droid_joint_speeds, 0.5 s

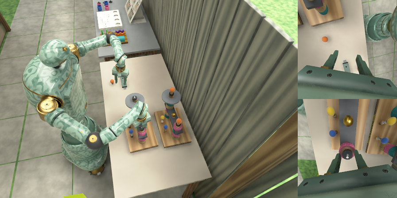R joints 87 35 -73 81 121 -121 -35, 570 -218 204, 1 0 -100, 86 51 1, 41. L joints 94 45 -82 120 132 -110 8, 402 149 228, -9 -12 -99, -98 21 6, 56. Torso joints 302. Base. Camera 625 -856 1309, -1 62 -79, 100 2 0

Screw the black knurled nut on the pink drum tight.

[-0.19, -0.06, 0.33, 0.00, -0.02, -0.29, -1.88, 0.63, 0.00, 0.00, 0.00, 0.00, 0.00, 0.00, 0.00, 0.49, 0.000, 0.000, 0.000, 0.000]
